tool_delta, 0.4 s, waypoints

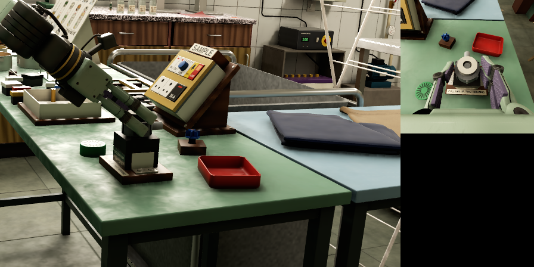R -96 264 1087, 70 61 39, 48 0 -87, 56. Base. Camera 1167, 2 25 97, 100 -8 0

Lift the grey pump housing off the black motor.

R511501492506500495492
